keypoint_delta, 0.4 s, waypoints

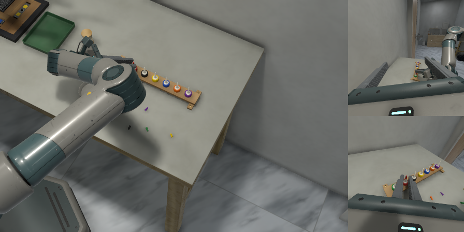R -99 1267 906, 79 50 35, 41 0 -91, 16. L -349 1022 1062, 97 14 -21, -19 -13 -97, 128. Camera 1324, 3 87 49, 100 -4 0

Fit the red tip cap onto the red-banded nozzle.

R476426490500499500500500500 L500500500499499500499499500
